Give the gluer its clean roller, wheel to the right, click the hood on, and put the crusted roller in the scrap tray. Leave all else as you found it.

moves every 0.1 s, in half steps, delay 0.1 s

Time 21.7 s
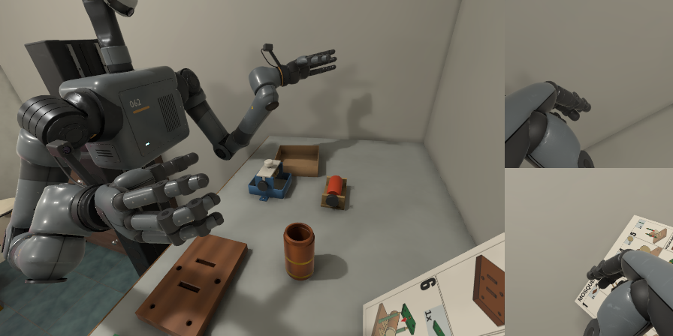C528 R477532310592485535534490406096t517487622i529606624m506607625r482607621e356587350 L557514445590482461460496409096t517513622i529394624m506393625r482393621e461592474

hold
B495500500
B482500500
B467500500
B456500501
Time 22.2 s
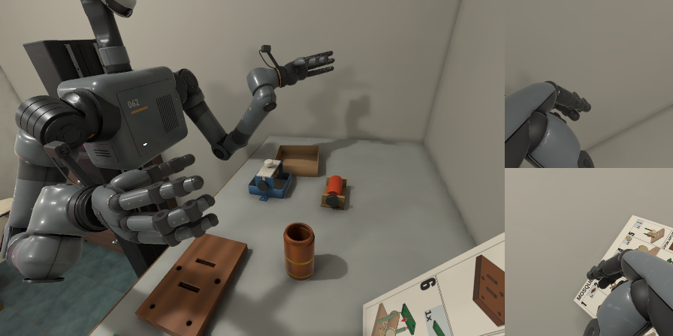C528 R471533312592485535534490406096t517487622i529606624m506607625r482607621e349587352 L551515447590483461460495409096t517513622i529394624m506393625r482393621e454592477

B452500501
B457500501
B469500500
B485500500
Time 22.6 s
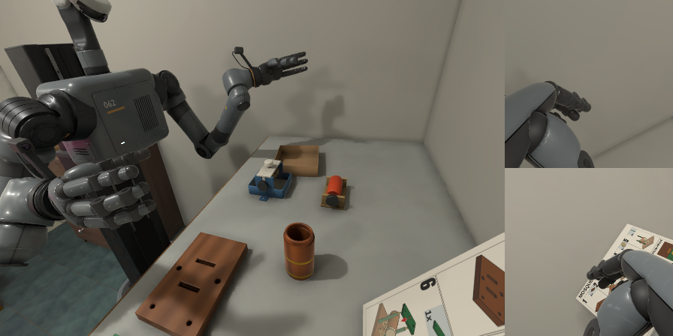C528 R454532319592485535534489407096t517487622i529606624m506607625r482607621e335587357 L533514454590482461460496409096t517513622i529394624m506393625r482393621e440592482

hold
hold
hold
hold
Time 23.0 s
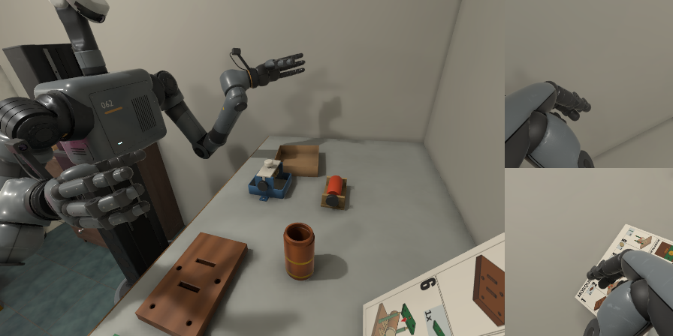C528 R453533319592485535534490406096t517487622i529606624m506607625r482607621e332587359 L533515454590482461460495409096t517513622i529394624m506393625r482393621e436592483

hold
hold
hold
hold
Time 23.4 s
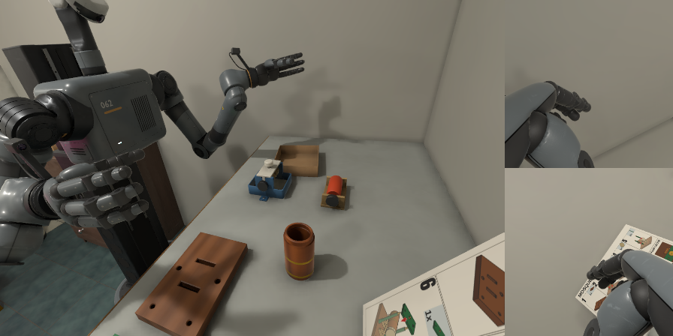C528 R453533319592485535534490407096t517487622i529606624m506607625r482607621e332587359 L532514454590482461460496409096t517513622i529394624m506393625r482393621e436592483

Rr501494501
Rr503467498
Rr505439475
Rr504444454
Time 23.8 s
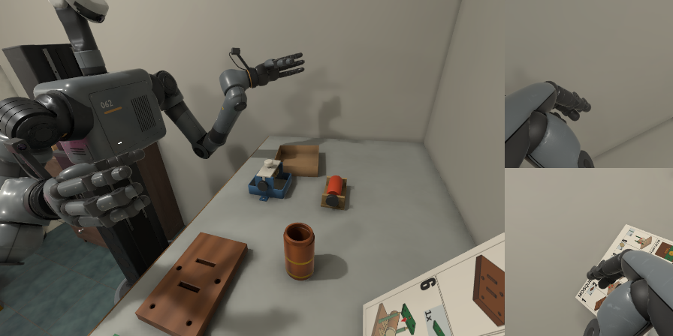C528 R452532319592485535534490407096t517487622i529606624m506607625r484586622e332587359 L532514454590482461460496409096t517513622i529394624m506393625r482393621e436592483

Rr502468451
Rr500491472
hold
Rr500500495
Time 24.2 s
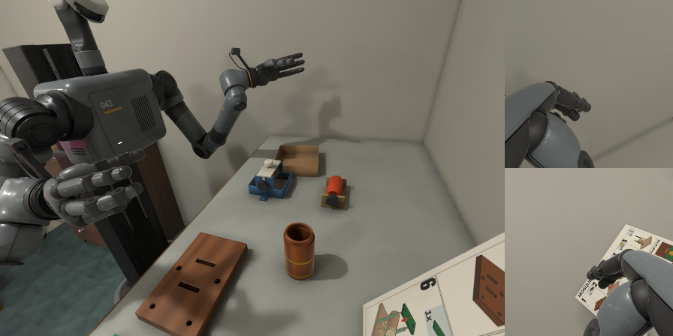C528 R452532319592485535534490407096t517487622i529606624m506607625r487540571e332587359 L532514454590482461460496409096t517513622i529394624m506393625r482393621e436592483

R503502505499498502500t500505501i500496501m500495500 L498502496505502504500t500496501i500504501m500505500r500505500
R511508515495496506500t500510502i499490501m500489500 L495508490511504512500t500490502i499510501m500511500r501511500
R521514528488494514500t500513502i499489501m500488500 L492516485520510523500t500490501i499511501m500512500r501512500
R532520546482490518500t500512501i499488500m500488500 L488526474531518534500t500488501i499512500m500512500r501512500
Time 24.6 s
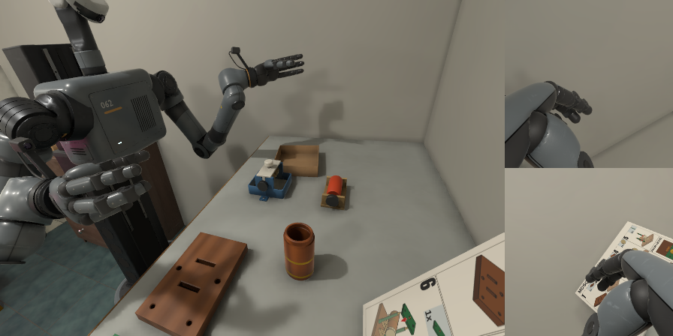C528 R454534322592489538536488408090t517493623i528598625m506599625r487540567e332586358 L531516453590490458458498409089t517506624i528402625m506401625r483401621e437592483

R542526565476486522500i499489500m500488500 L486536467540530545500t500489500i499511500m500512500r501512500e525488514
R553532580472484526500i499489500m500488500 L486548464545546549500t500489500i499512500m500512500r501512500e532484524
R559532588471484531500i499488500m500488500 L486558461546560545500t500489500i499510500m500510500r501510500e524484534
R561532592471484531500t500502498i499495500m500495500 L487566460544572535500i500504500m500502500e512488542
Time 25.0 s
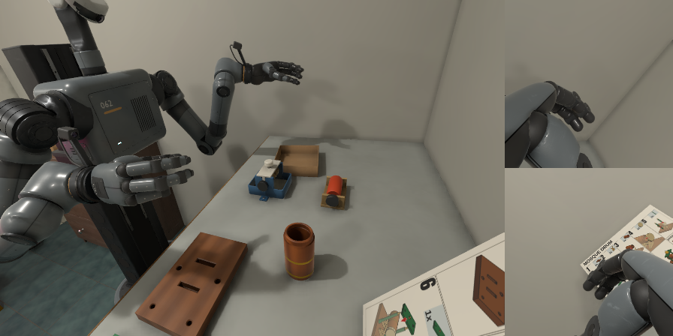C528 R464541337587512547549479415064t517504625i527585625m506585625r487540567e335586352 L528526445572533439434506425061t517493624i527416625m506415625r484415621e441590486

R558532592471484531500t500508499i500495500m500495500 L488570461540580521500t500501500m500501500r500501500
R558532595473484532500t500510500i500497500m500496500e589506458 L487580460536584504500t500498500i500501500m500502500r500501500
R558530595473484532500t500506500i500499500m500499500e604502458 L487588457531580485500t500489499i499508499m500505499
R558530595471484533500t500507500i500494499m500495499r500500499e616492457 L487594457526572467500t500499500i500502500m500501500
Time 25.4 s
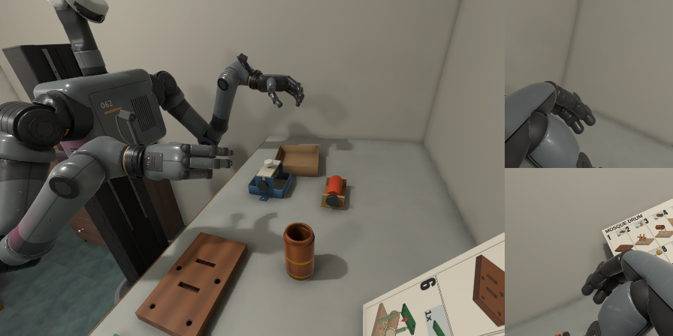C528 R479550361573545552565476428050t517512624i526578625m506578625r487540567e357588341 L523546433522561424403517485050t517487624i527421625m506419624r484419621e438589501

R560530593471482533500t500501500i500499500m500499500e627482459 L487590460521560457500t500496500i500502500m500502500
R560532593471480533500t500502500i500499500e634474470 L489578464515546458500t500504500i500497500m500499500
R560534593471480533500t501513498i500495499m500495499r500500498e636468485 L491564471511532465500i500498500
R557536591474480533500t500501500i500501500m500501500r500500501e631464501 L496544480508518475500
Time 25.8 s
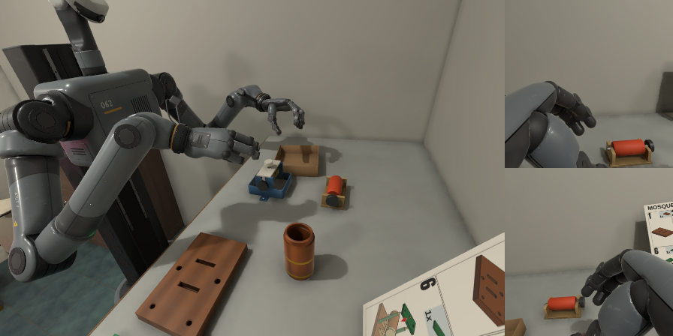C528 R491558381551571548580480444043t517516624i526575624m506576624r487540566e385583335 L520563425514567427414545524049t517486624i526421624m506420624r484420621e429589511

R553536585476480532500t499500500r500500501e619464512 L499526489505510485500
R545534573478480529500 L500512494
R537530558483484523500t500498500e577458505
R524522539490490515500e551462496
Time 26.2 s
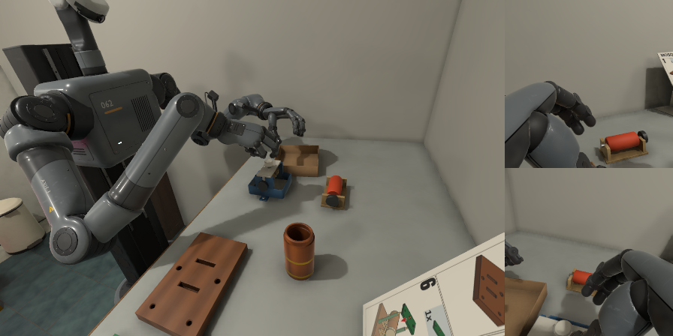C528 R500566396530586541590489457044t517517624i526577625m506577624r487540567e403577337 L520567424515567428418550529051t517487624i527420625m506420624r484420621e428588512

R514512520495494509500
hold
R500502503
R500500500
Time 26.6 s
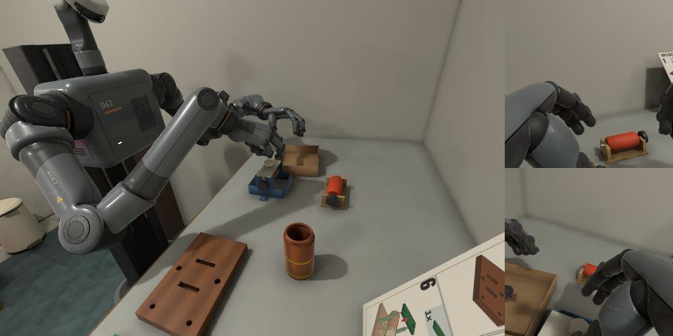C528 R502568400523589539592493460044t517516623i526577625m506577624r487540567e411572337 L520567424515567428418549529051t517487624i527420625m506420624r484420621e428588512

hold
R499504502
R498516506500498500500
R498526509
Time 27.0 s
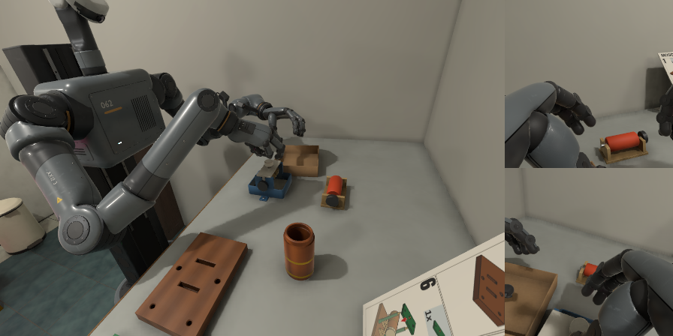C528 R502569400524589539592493461044t517516623i526577625m506577624r487540567e410572337 L520567424515567428418549529051t517487624i527420625m506420624r484420621e428588512

R498528506
R499526502
R499524502
R500518500
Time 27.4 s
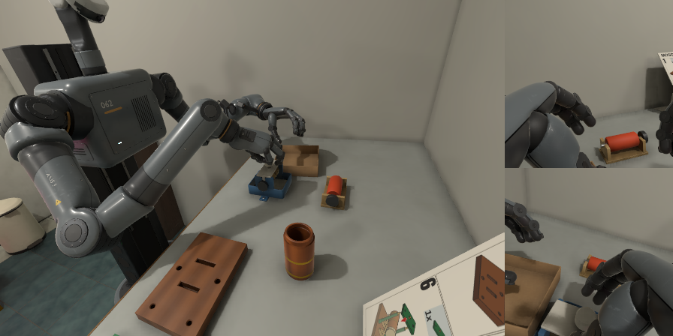C528 R502575401523589539592493461044t517516623i526577625m506577624r487540567e408574337 L520567424515567428418549529051t517487624i527420625m506420624r484420621e428588512

R500508500
R500502500
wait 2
Rt500505500i500495500m500495500
Rt500511500i499490500m500490500
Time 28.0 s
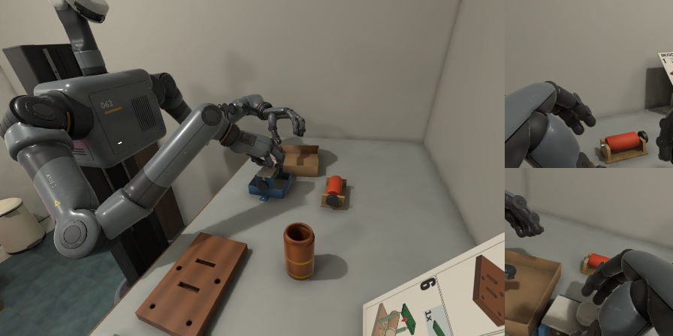C528 R502577401523589539592493461044t517516623i526577625m506577624r487540567e407574337 L520567424515567428418549529051t517487624i527420625m506420624r484420621e428588512

Rt500512500i499488500m500488500
Rt500511500i499488500m500488500
Rt500509500i499495500m500495500
Rt500499500i500500499m500501500
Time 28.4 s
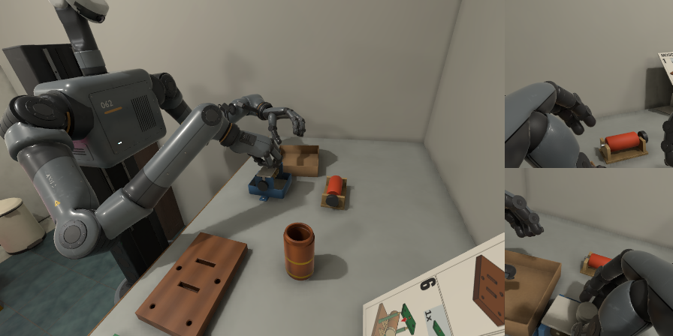C528 R502577401523589539592493461021t517528624i525565625m506565625r487540567e407574337 L520567424515567428418549529051t517487624i527420625m506420624r484420621e428588512

Rt501510497i499493498m500494497r500500499
Rt502523491i499486495m500487494r500500497
Rt504533485i498480493m500481491
Rm500482492r500500497
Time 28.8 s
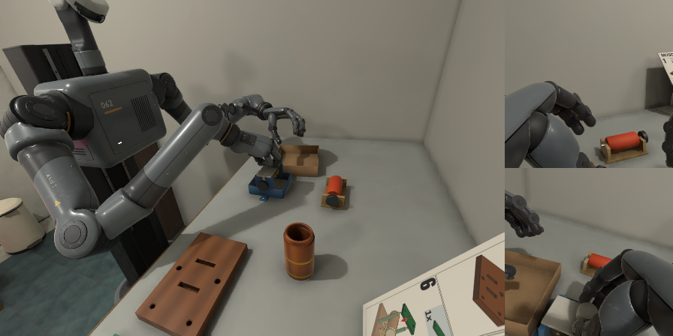C528 R502577401523589539592493461018t517530623i525564624m506565624r487540565e407574337 L520567424515567428418549529051t517487624i527420625m506420624r484420621e428588512

R498490499t504532485i498480493m500481492r500500497e502502504
R500474500r500500497e509496505
R495454493503500497500r500500497e508492497 L494498495
R488440477511500493500e492494485 L486500483501500498500
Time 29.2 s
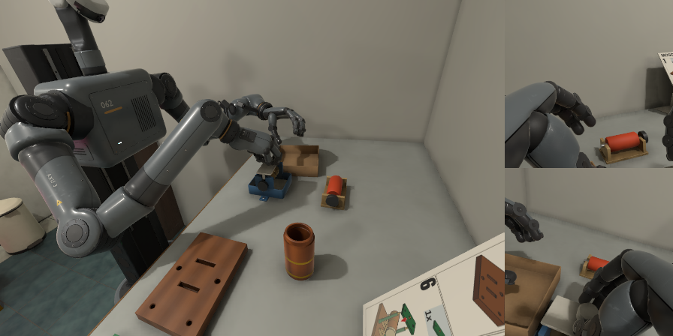C528 R502573401523589540592493461016t517531623i525562624m506564624r487540562e408574337 L520567424515567428418549529051t517487624i527420625m506420624r484420621e428588512

R478444452518498489500t504531486i499483493m500483492r500500497e461506475 L475502465503500500500
R465464420522498487500t503530487i499484494e421520464 L462504446507500501500
R455482399526500485500t503529488m500484493r500501498e391528465 L449506430509500502500
R453494392529500485500i499485494r500501498e376528473 L440508420512500502500
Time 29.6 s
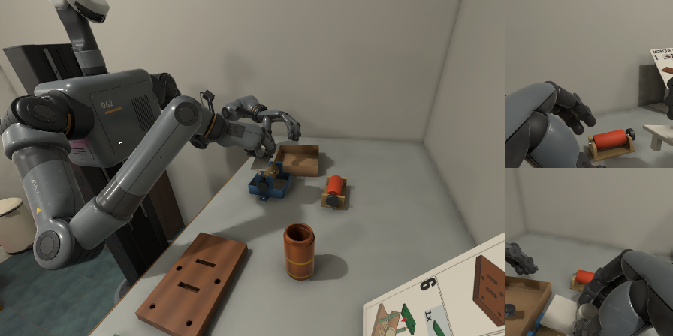C528 R496563389530580551591491460016t517530623i525562624m506564624r487540558e400575332 L513567415515570430418548530051t517487624i527420625m506420624r484420621e427591508

R455500399526500485500t503528489i499485495e383522487 L441512421513502503500
R460500408520498488500r500501499e400516496 L448520432513502503500
R467500425515498492500e428510501 L462528449512500502500
R479502448510500495500e453506502 L479530472507500501500
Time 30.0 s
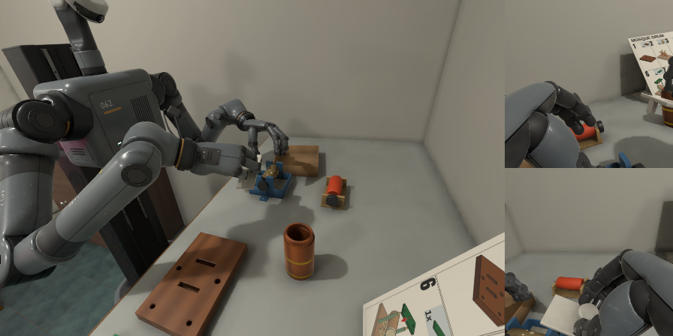C528 R487562368538567564590488459016t517530623i525562625m506564624r487542557e375580329 L501571399513576436417544535051t517487624i527420625m506420624r484420621e426594497

R488502468t503527490i499486495m500485494r500501500e475502502 L493524489
R495500488501500498500 L498514499
Rt503526490
Ri499487495m500486494
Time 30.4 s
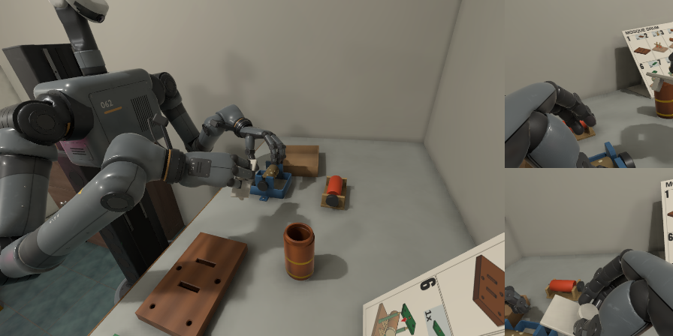C528 R485562362539564566590488458017t517530623i525562625m506564625r486543557e369581329 L500575397513577438417543536051t517487624i527420625m506420624r484420621e424595495

hold
L500506500
L502518501502500501500
L503532500
Rt503527489i499486495m500485493 L501538498
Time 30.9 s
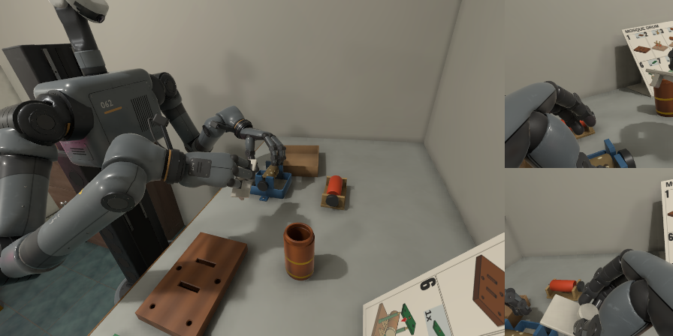C528 R485562362539564566590488458017t517530623i525562624m506564625r486543557e369581329 L500577397513578438417542536051t517487624i527420625m506420624r484420621e423595495

L500538500
L499534502
L499526502
hold
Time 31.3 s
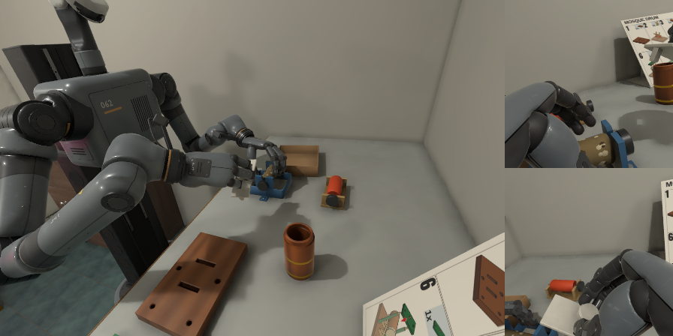C528 R485562362539564566590488458016t517530623i525562624m506564624r486543557e369581329 L500585397513578439417542536051t517487624i527420625m506420624r484420621e419596496

hold
L500500500
hold
Lt500495500i500505500m500504500r500505500
Lt500489500i499510500m500510500r501511500
Lt500488500i499512500m500511500r501512500
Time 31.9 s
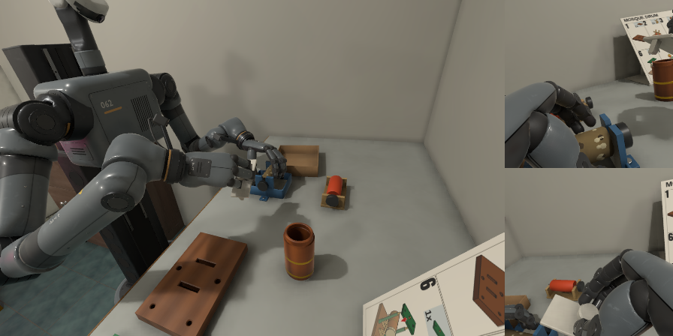C528 R485562362539564566590488458016t517530623i525562624m506564624r486543557e369581329 L500586397513578439417542536046t517485624i526423625m506421624r485422621e418596497

Lt500489500i499511500m500511500r501512500
Lt500501500i500501500m500498500r500503500
Lt501491497i500505498m500500499r500501499
Lt502480494i499510497m500502498r500499500
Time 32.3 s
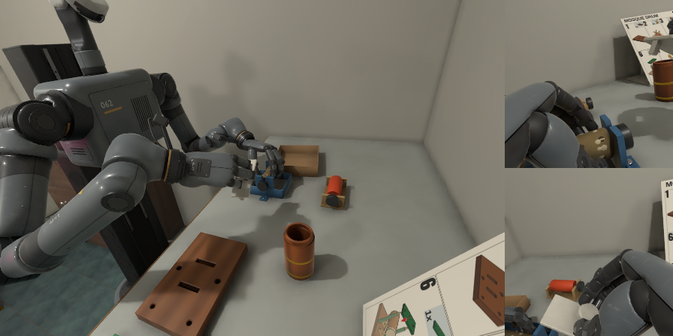C528 R485562362539564566590488458016t517530623i525562624m506564624r486543557e369581329 L500586397513578439417542536033t517478624i526429625m506428625r486432621e419596497

Lt502474492i499514496m500506498r500502499
L500492500t502477493r500504499
L500474500t502475492i499518495m500509498r500505498
L500454500
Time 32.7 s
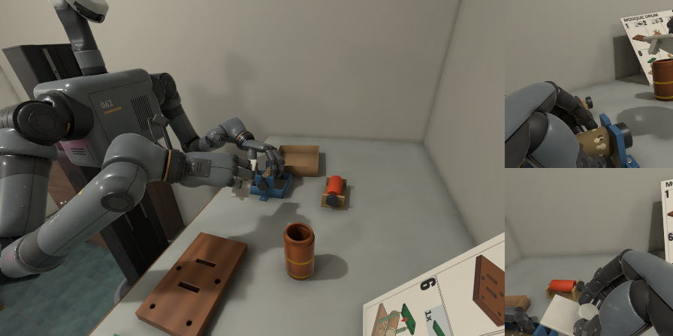C528 R485562362539564566590488458016t517530623i525562624m506564624r486543557e369581329 L500586397513578439417542536030t516475623i526429625m506428624r485431621e419596497

L500434500497498500500t503474492r500504499
L511430512493494502500r500503500
L533438536486488504500
L552464560482486506500
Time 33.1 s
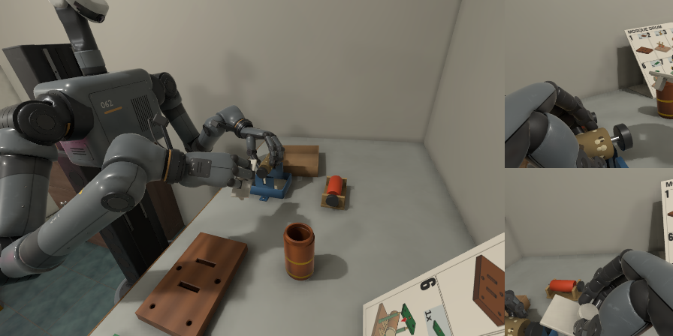C528 R485562362539564566590488458016t517530623i525562624m506564624r486543557e369581329 L501574398513577437416542533029t516476623i526431624m506430624r486432621e423595494

L564494576482486506500
L573516584491486508500t504473491i499516496r500504499
L575522582508484512500
L570520573520484514500
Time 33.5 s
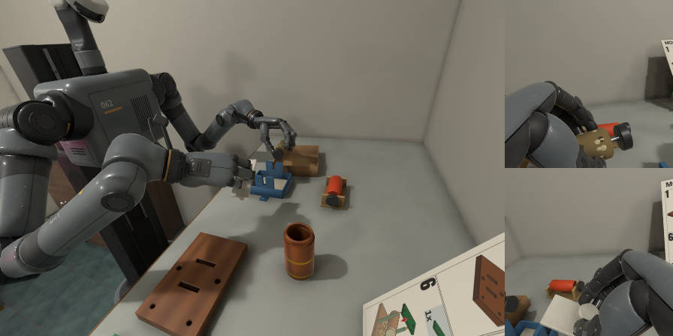C528 R485562362539564566590488458016t517530623i525562624m506564624r486543557e369581329 L514571413516570431411540520029t516476623i526431624m506430624r486432621e424594499

L559516563522484514500
L546512550519488511500
L533508536513492509500
L520506523509496505500
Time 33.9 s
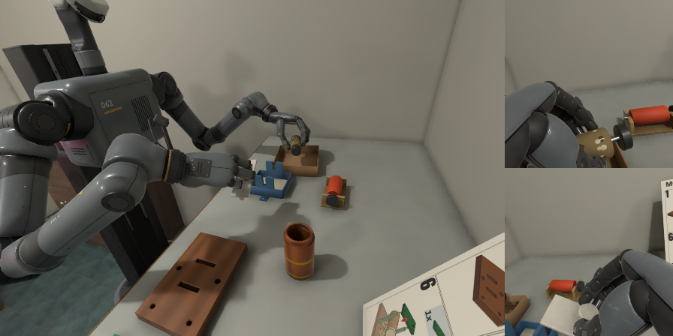C528 R485562362539564566590488458016t517530623i525562624m506564624r486543557e369581329 L528576427515581443405528515029t517476623i526430625m506430624r486433621e433590502

hold
L502498501500498500500
hold
hold
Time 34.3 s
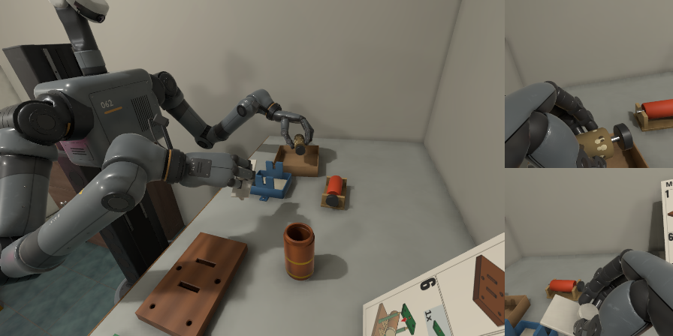C528 R485562362539564566590488458016t517530623i525562624m506564624r486543557e369581329 L530577430514583446404525514029t517476623i526430625m506430624r486433621e435589503

hold
L499512502
L500528503497502500500
L503540503494502500500
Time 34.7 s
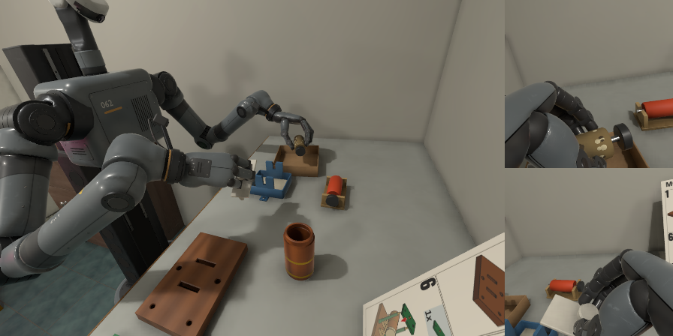C528 R485562362539564566590488458016t517530623i525562624m506564624r486543557e369581329 L530579430514583446404525514029t517476623i526430625m506430624r486433621e434590503

L503546503493502499500
L500542503
L499536502
L500530500
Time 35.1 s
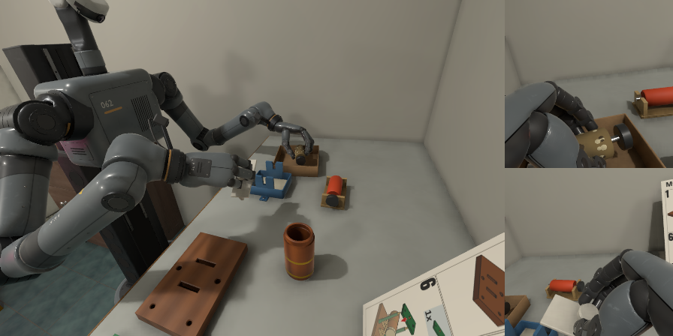C528 R485562362539564566590488458016t517530623i525562624m506564624r486543557e369581329 L531588430514581443405526514029t517476623i526430625m506430624r486433621e429591503

L500524500
L499512502
L499504502
hold
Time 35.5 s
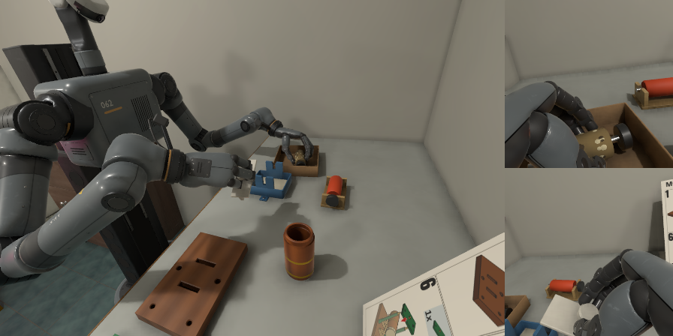C528 R485562362539564566590488458016t517530623i525562624m506564624r486543557e369581329 L531592430514581443404526514029t517476623i526430625m506430624r486433621e427592503

hold
Lt502486497i499508498m500504499r500502500
Lt500499500i500501500m500501500r500501500
Lt500501500i500499500m500499500r500499500
Lt500501500i500498500m500498500r500498500
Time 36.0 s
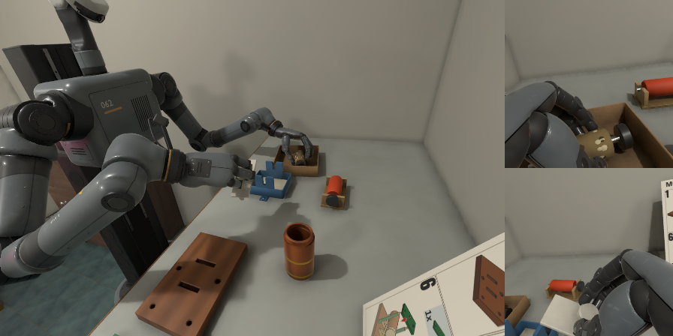C528 R485562362539564566590488458016t517530623i525562624m506564624r486543557e369581329 L531592430514581443404526514032t517478624i526430625m506429624r486433621e427592503

Lt500501500i500497500m500497500r500497500
Lt500502500i500497500m500497500r500497500
L500500500t500508500i501492500m500492500r499490500
Lt500508500r499490500
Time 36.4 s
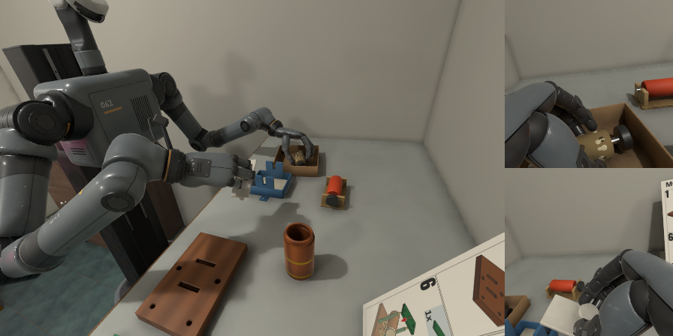C528 R485562362539564566590488458016t517530623i525562624m506564624r486543557e369581329 L531592430514581443405526514037t517479624i526427625m506426624r485429621e427592503

Lm500495500
hold
hold
hold
L498490499
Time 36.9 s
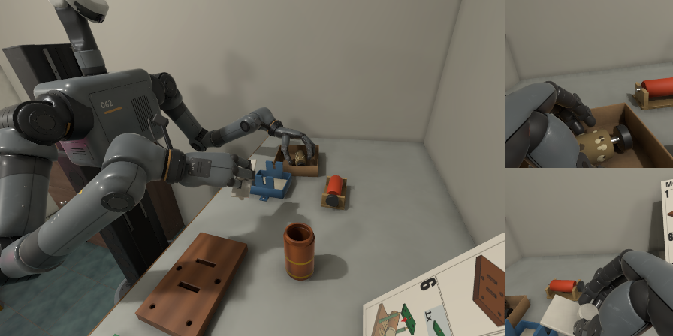C528 R485562362539564566590488458016t517530623i525562624m506564624r486543557e369581329 L531592430514581443405526514050t516487624i527420625m506420624r484420621e427592503

L498474499
L500456500
L500440500497502500500
L505432485493504496500
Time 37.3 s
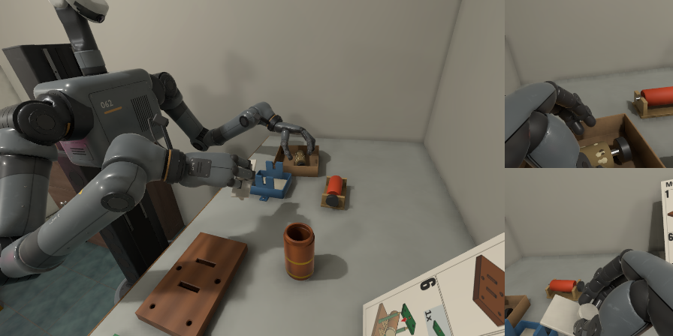C528 R485562362539564566590488458016t517530623i525562624m506564624r486543557e369581329 L531585430514581442405526514050t516487624i527420625m506420624r484420621e429591503

L512434458488508492500
L519452429482512490500
L524476407482514490500
L527492397487510491500
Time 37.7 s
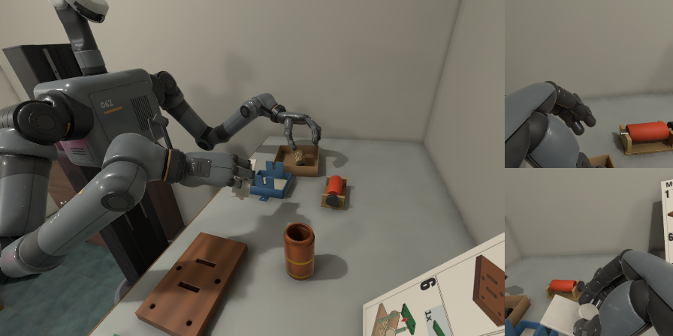C528 R485562362539564566590488458016t517530623i525562624m506564624r486543557e369581329 L534573419513573433407533518050t516487624i527420625m506420624r484420621e437590499

L527498394492508494500
L527500391502508494500
L528502390510510495500
L526506399515510495500
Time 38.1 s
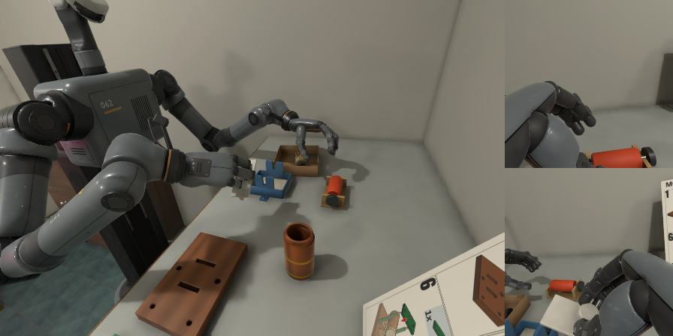C528 R485562362539564566590488458016t517530623i525562624m506564624r486543557e369581329 L539572395512571431410538524050t517487624i527420625m506420624r484420621e446587486

L522516413520510496500
L516524438515508497500
L509528465510506498500
L503524487507504498500
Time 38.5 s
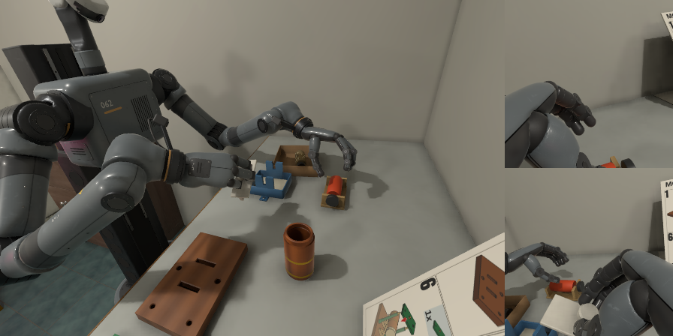C528 R485562362539564566590488458016t517530623i525562624m506564624r486543557e369581329 L543576379508579439413536535050t517487624i527420625m506420624r484420621e456580474

hold
Rt502527489
hold
hold
